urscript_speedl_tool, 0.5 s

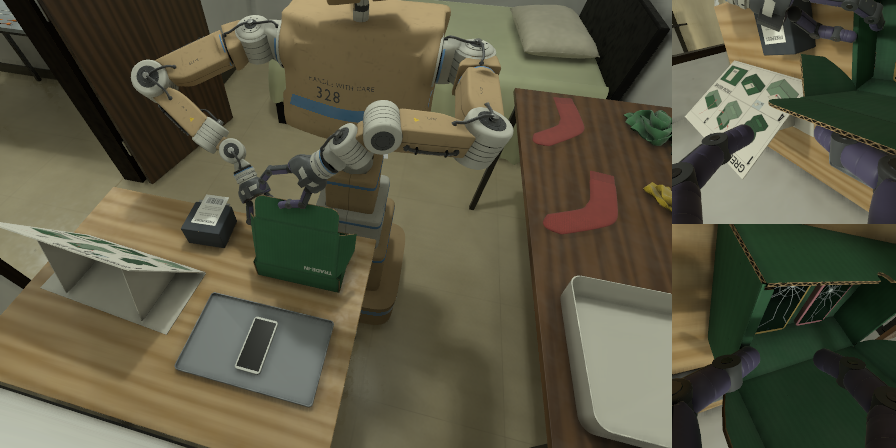R -183 796 600, 43 67 -60, 88 -45 13, 39, tips 0 -26 145, 0 30 147. L -146 600 546, -74 66 7, 63 73 -27, 44, tips 0 30 146, 0 -30 147. Base. Camera 895, 0 79 61, 100 0 0

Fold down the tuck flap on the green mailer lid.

speedl(in_tool([0.000, 0.000, 0.000, 0.00, 0.00, 0.00]), a=5) # right
rq_move(154) # right
set_thumb([0.000, -0.008, 0.003]) # right
set_index([0.000, 0.000, 0.000]) # right
speedl(in_tool([0.072, 0.029, 0.028, 0.00, 0.00, 0.00]), a=5) # left
rq_move(168) # left
set_thumb([0.000, -0.002, 0.002]) # left
set_index([0.000, 0.000, 0.000]) # left
set_base([0.000, 0.000, 0.000])
